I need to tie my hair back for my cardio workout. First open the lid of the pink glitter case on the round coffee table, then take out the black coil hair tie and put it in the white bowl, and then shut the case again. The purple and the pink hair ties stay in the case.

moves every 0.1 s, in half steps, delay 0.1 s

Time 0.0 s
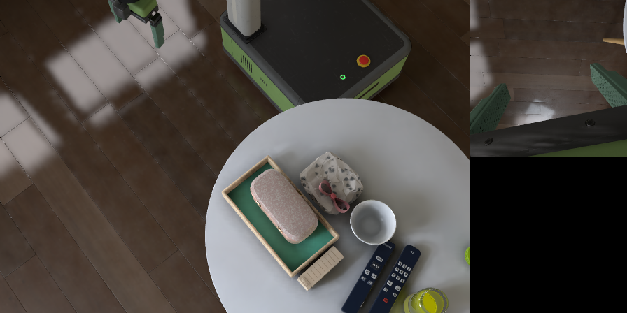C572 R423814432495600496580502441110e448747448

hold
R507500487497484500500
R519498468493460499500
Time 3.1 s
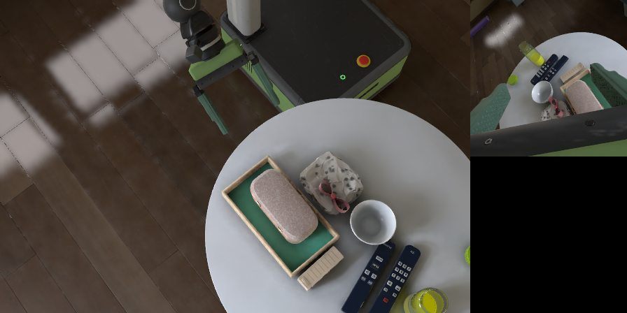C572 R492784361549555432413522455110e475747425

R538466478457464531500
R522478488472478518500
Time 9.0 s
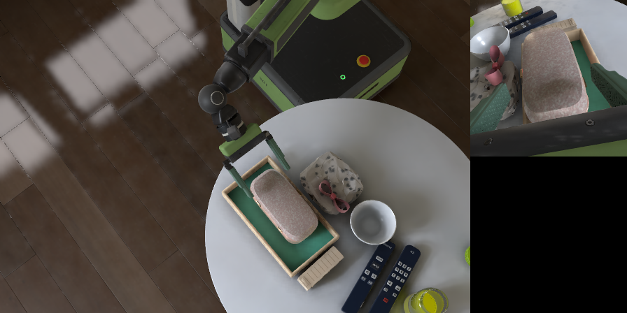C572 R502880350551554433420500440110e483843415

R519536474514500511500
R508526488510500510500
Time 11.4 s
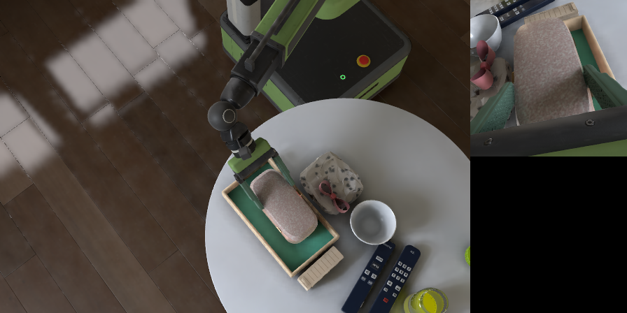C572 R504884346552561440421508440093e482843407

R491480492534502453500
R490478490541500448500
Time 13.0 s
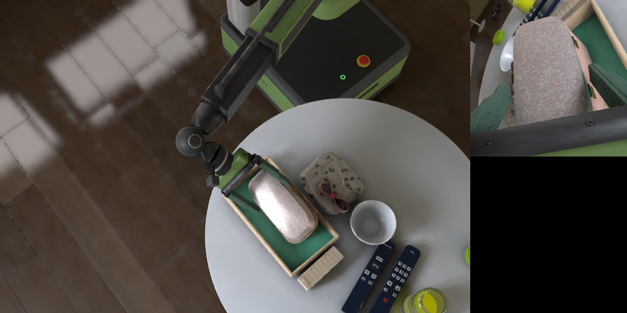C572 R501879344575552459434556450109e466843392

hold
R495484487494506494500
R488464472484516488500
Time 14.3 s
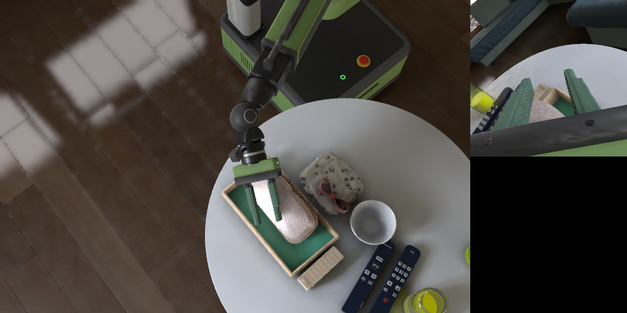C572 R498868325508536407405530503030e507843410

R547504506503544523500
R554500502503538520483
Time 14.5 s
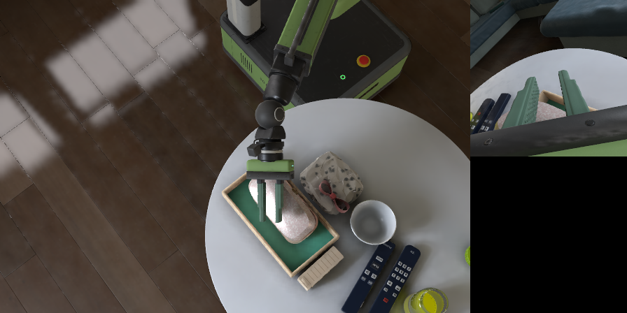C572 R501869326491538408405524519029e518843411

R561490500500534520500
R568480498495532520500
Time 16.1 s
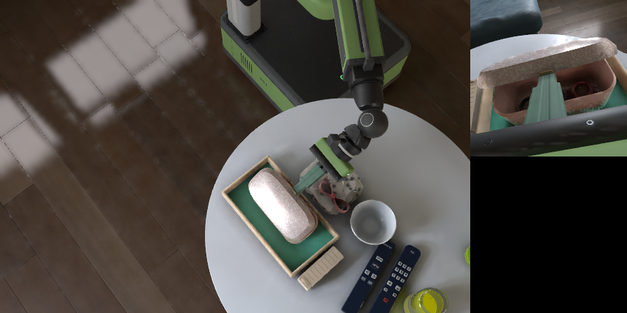C572 R514876346428548450443500582000e560843404

R455438466484500523500
R451442462485500522500
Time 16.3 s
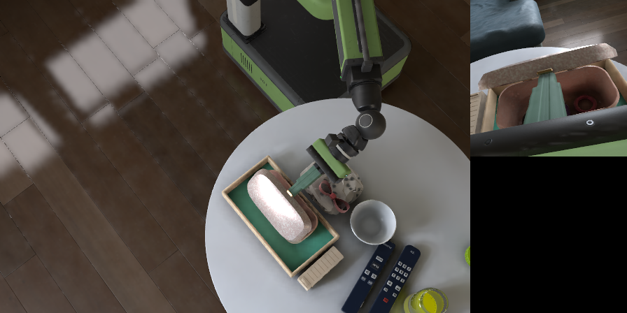C572 R511871343425541448443500582000e559843403

R445450459488500519500
R444464457490500513500
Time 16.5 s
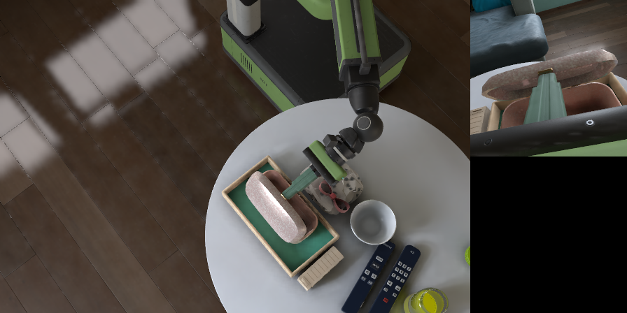C572 R505866339423533446443500582000e556843400

R447478460495500509500
R461490471
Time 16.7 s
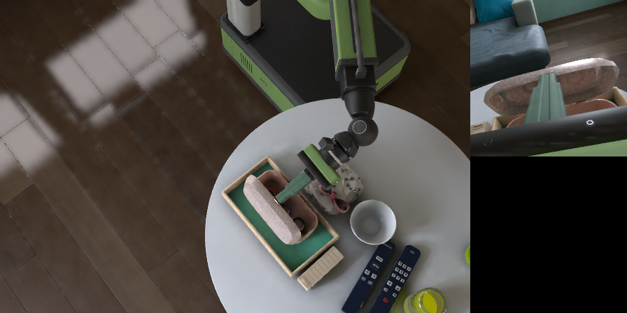C572 R502864336422530445443500582000e553843397

R483498486497498500500
R510518501493492485500
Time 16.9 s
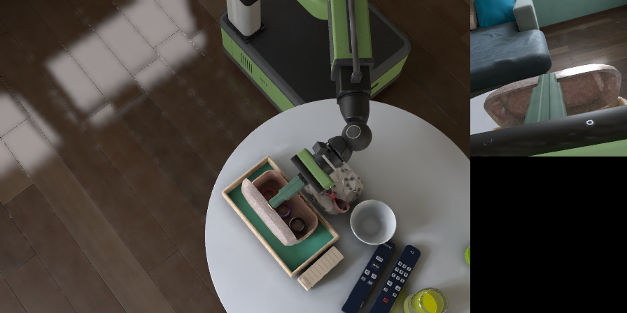C572 R499863334422529445443500582000e551843396

R531540511486482465510
R537564508482474444500
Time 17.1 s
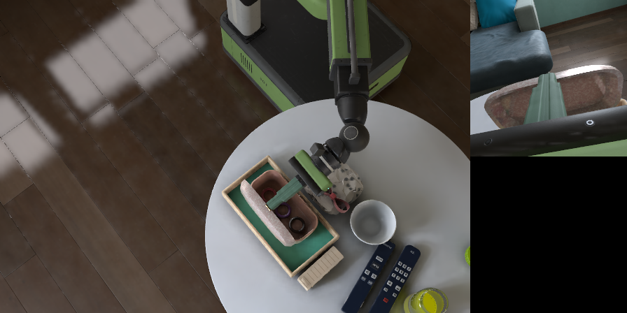C572 R499865334424531443441504581000e550843399

R535574501480466428512
R530578492483464420500
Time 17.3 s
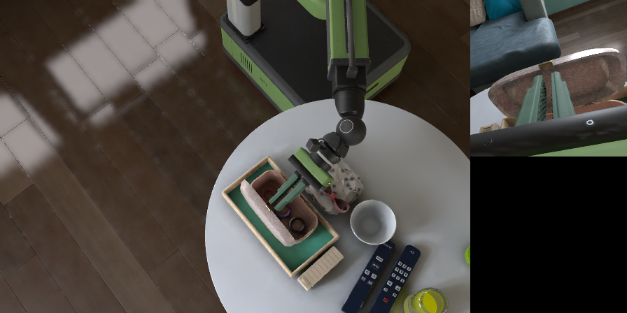C572 R503870335434539436437518575017e546843404

R527570489485464414500
R520554491487466413500
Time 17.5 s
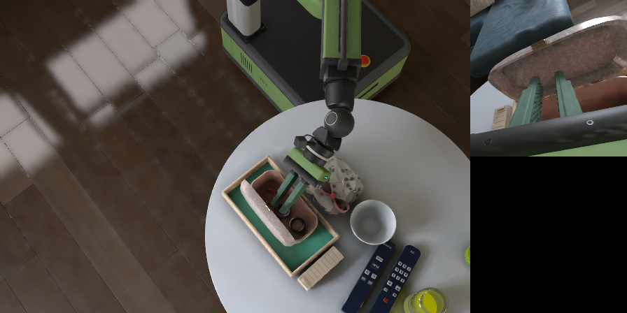C572 R505876334451549428436536568019e538843408

R513536495487468413500
R506516497489468413500
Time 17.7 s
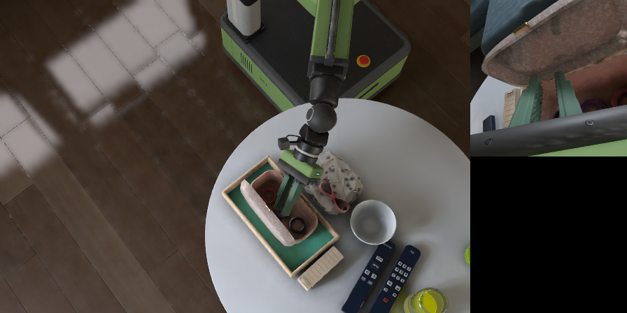C572 R506882334476557422443557559019e528844411

R506500497494466411500
R506488497498466410500
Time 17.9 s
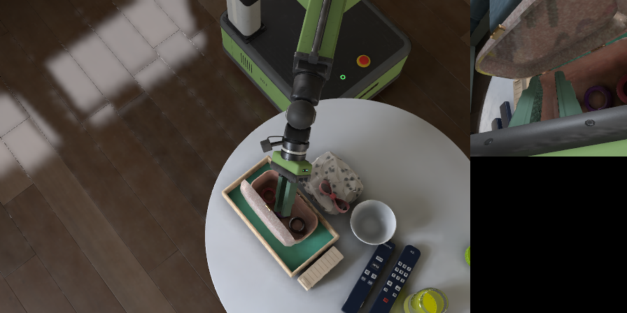C572 R507883334497559419454571553019e517844412

R508476497504466412500
R507476498504474435500
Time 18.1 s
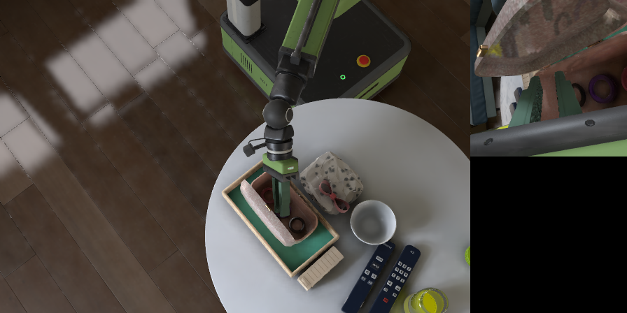C572 R507882334519557420469581550019e505844410

hold
hold
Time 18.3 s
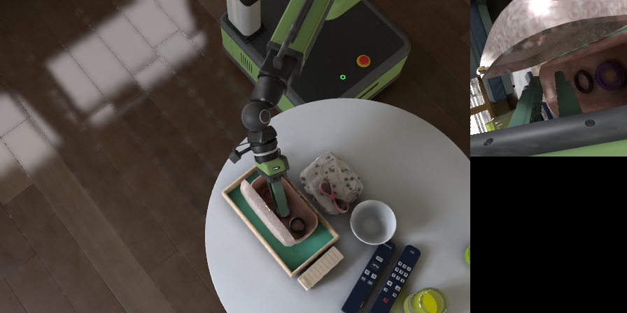C572 R508880334531554422477584549019e498844408

hold
hold
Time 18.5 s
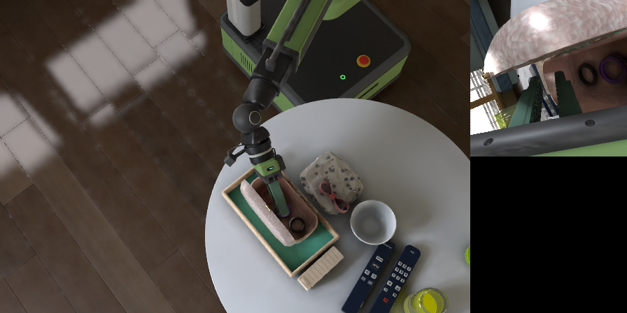C572 R508880334533554422478584549019e497844408

hold
R506514497498488526500
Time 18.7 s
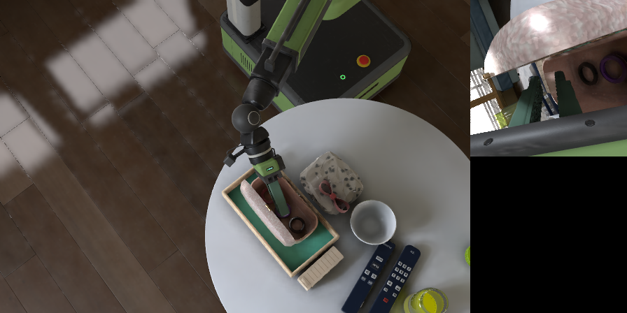C572 R508880334533554423478584549019e497844408

R514528494496474551500
R518538492495464572500
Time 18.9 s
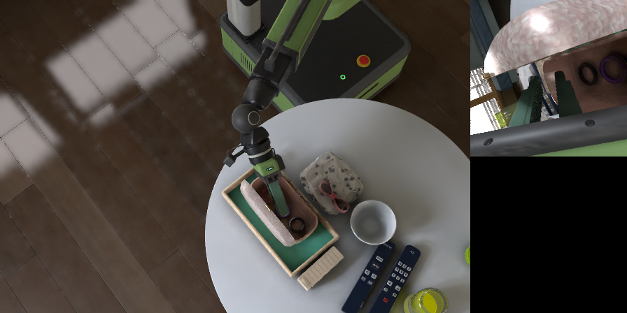C572 R508881333532555423472583548019e499844407

R520540491493460579500
R517538491493458582500
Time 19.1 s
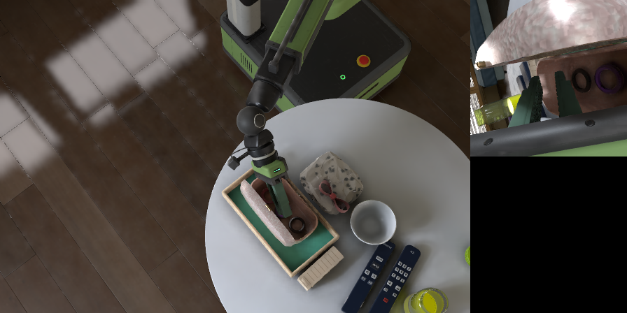C572 R510884333528560425450576542019e503844405

R515534490496456582500
R514530491496456582500
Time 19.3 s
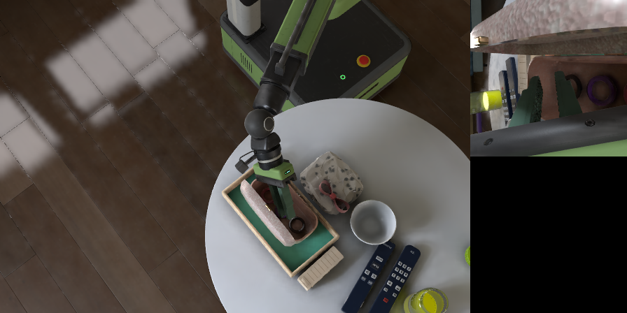C572 R511887332522564427430563534019e507844403

R511524491498454581500
R511520491499454582500
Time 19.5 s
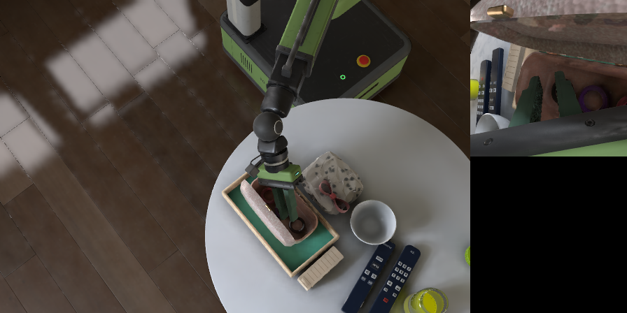C572 R513890331515569429410540520019e511844402

R508518488503456578500
R507528490511464561500
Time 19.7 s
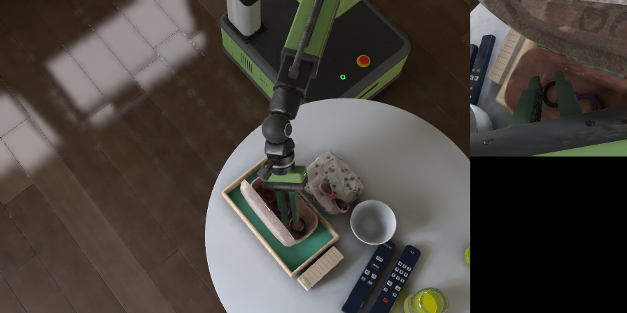C572 R513892330508571430402518508019e516844401

R501540493524476539500
R500550497533488520500
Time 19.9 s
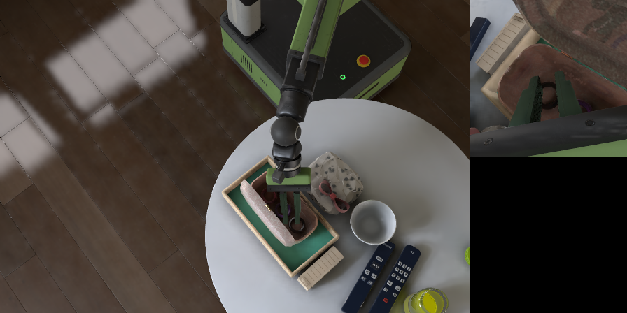C572 R514893330504574433400506501019e519844397

R500552500538494509500
R501546499535498503500
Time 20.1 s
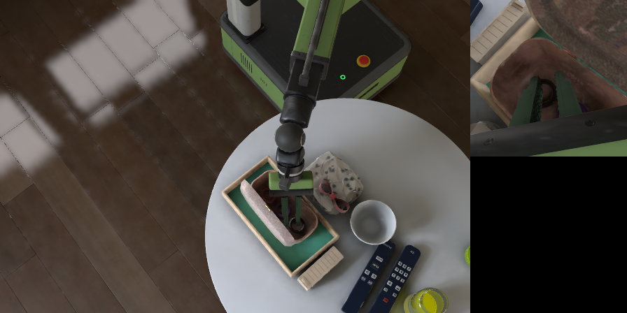C572 R513897329502580440400501498019e519844392

R500538500531500502500
R500524500521500501500
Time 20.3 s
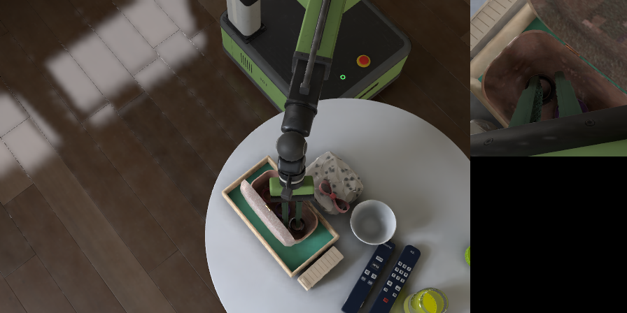C572 R514901329501586449400500497019e519844387

R500514500511500500480
hold
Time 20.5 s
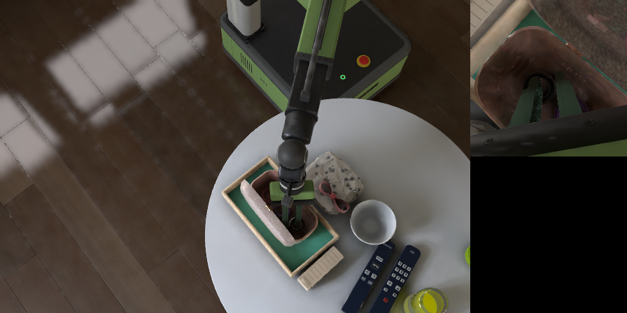C572 R514903329501589454400500497017e519844384

hold
hold
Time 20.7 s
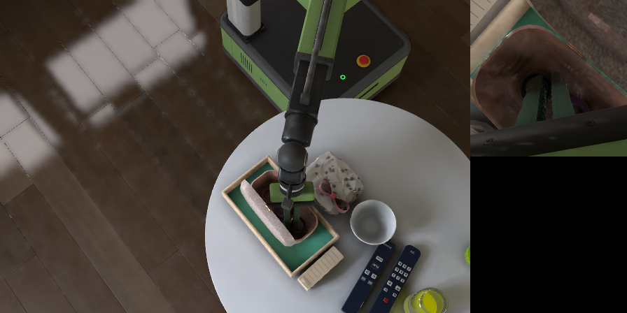C572 R514903329501589455400500497002e519844384

R500500500
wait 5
R500486500487500499500
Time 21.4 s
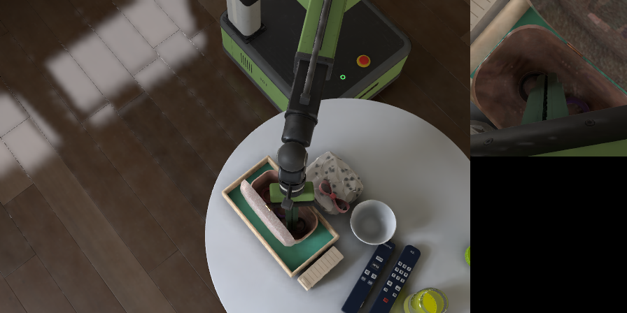C572 R514903329501589454400500497002e519844384

R500468500473500499500
R500448500459500500500
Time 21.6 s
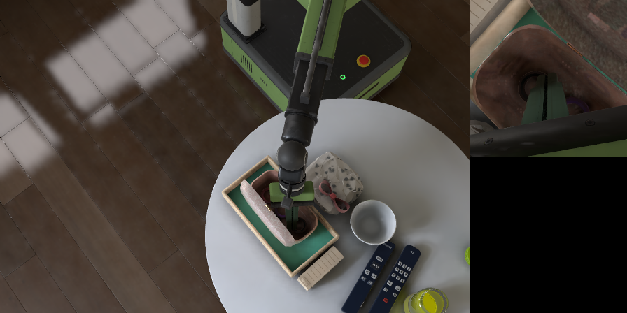C572 R514901329502585448400500497002e519844387

R500430500450500500500
R503410497442502500500
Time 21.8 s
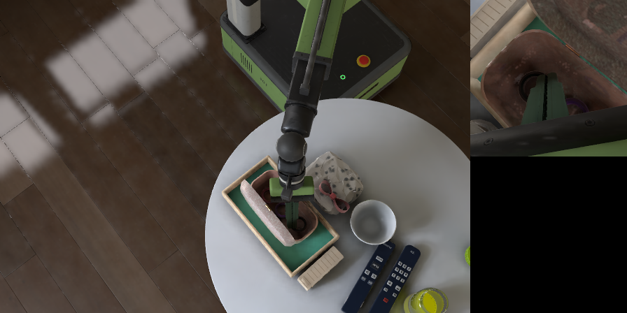C572 R514895329502577436400500497001e519844394

R508392491436502500500
R536392474440500493500
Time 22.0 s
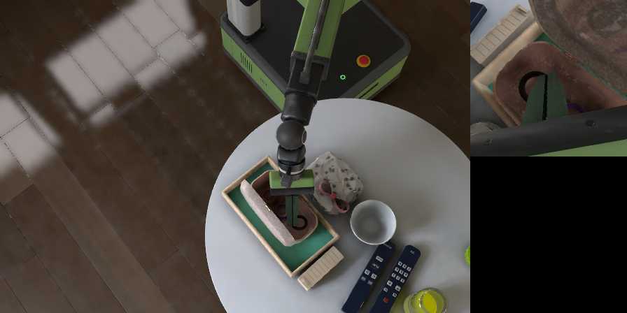C572 R514889329501568427400500498001e520844402

R565404457450500486500
R601434455467504485500
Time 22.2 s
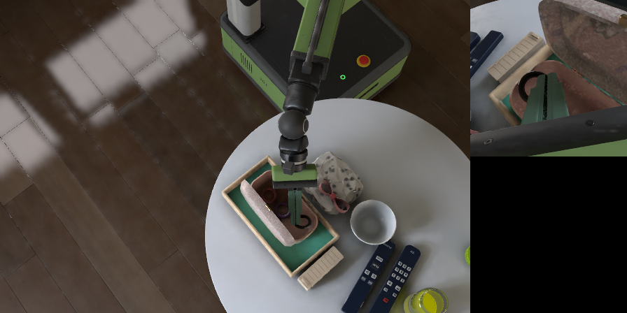C572 R520880325504554416400503498001e523844405

R628464464483512489500
R645490478497520494500
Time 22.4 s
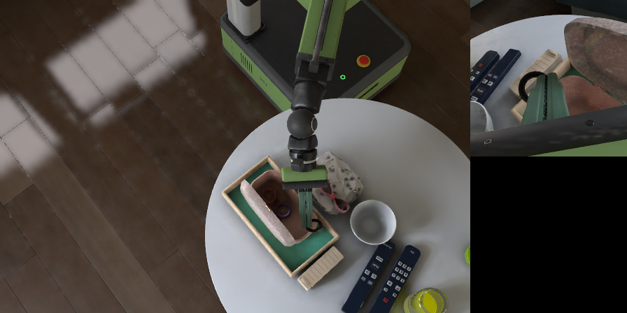C572 R530878322502551414400506501001e531844405

R651508489504524498500
R650520502511528503500
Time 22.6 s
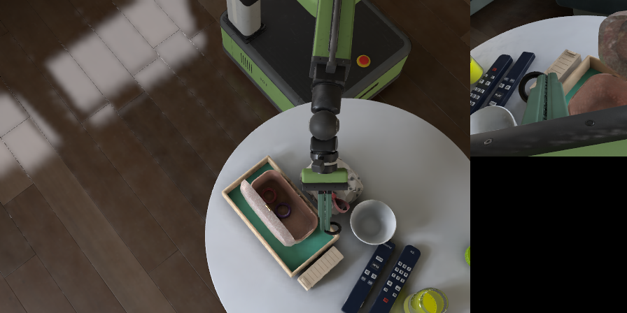C572 R543879321496552415401506508001e543843404

R642528516514530505500
R623536537520536505500
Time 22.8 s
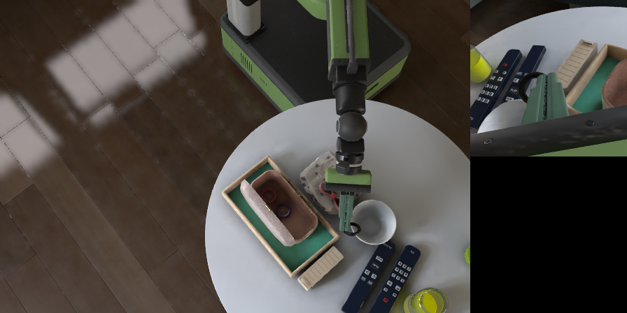C572 R552881322490555417401505515001e557844403

R596540553524538504500
R559532545520530502500
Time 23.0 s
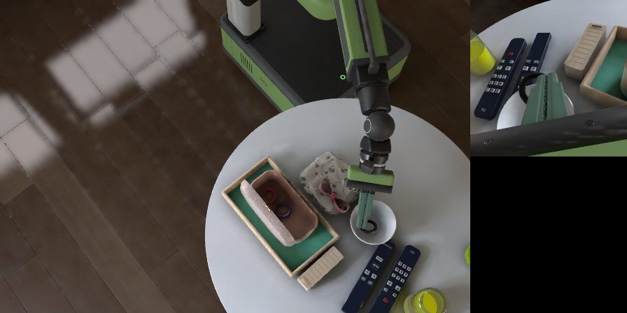C572 R562884327479561423404501528001e570844403

R528518529
hold
